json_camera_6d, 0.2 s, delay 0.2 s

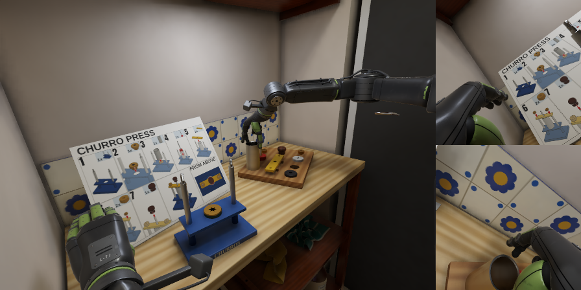R 141 -9 827, 8 94 33, -50 -25 83, 78, tips 15 3 125, 24 102 126, 6 89 125, -10 41 66, -21 40 59. L -194 180 381, -39 44 81, 44 86 -25, 96, tips 15 12 123, 21 -106 124, 4 -106 125, -13 -107 122, -28 -104 102. Base. Camera 407, -9 -94 -32
{"right": {"position": [0.141, -0.009, 0.827], "rotation": [-0.864, 0.227, -0.449, -0.497, -0.247, 0.832], "gripper": 0.078, "thumb": [0.015, 0.003, 0.125], "index": [0.024, 0.102, 0.126], "middle": [0.006, 0.089, 0.125], "ring": [-0.010, 0.041, 0.066], "little": [-0.021, 0.040, 0.059]}, "left": {"position": [-0.194, 0.180, 0.381], "rotation": [0.810, -0.258, 0.526, 0.439, 0.862, -0.253], "gripper": 0.096, "thumb": [0.015, 0.012, 0.123], "index": [0.021, -0.106, 0.124], "middle": [0.004, -0.106, 0.125], "ring": [-0.013, -0.107, 0.122], "little": [-0.028, -0.104, 0.102]}, "base": [0.000, 0.000, 0.000]}

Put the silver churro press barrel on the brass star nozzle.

{"right": {"position": [0.142, 0.005, 0.832], "rotation": [-0.864, 0.227, -0.449, -0.497, -0.247, 0.832], "gripper": 0.067, "thumb": [0.015, 0.011, 0.124], "index": [0.024, 0.104, 0.125], "middle": [0.006, 0.081, 0.125], "ring": [-0.010, 0.041, 0.066], "little": [-0.021, 0.040, 0.059]}, "left": {"position": [-0.195, 0.180, 0.381], "rotation": [0.810, -0.259, 0.526, 0.440, 0.862, -0.253], "gripper": 0.096, "thumb": [0.015, 0.012, 0.123], "index": [0.021, -0.106, 0.124], "middle": [0.004, -0.106, 0.125], "ring": [-0.013, -0.107, 0.122], "little": [-0.028, -0.104, 0.102]}, "base": [0.000, 0.000, 0.000]}
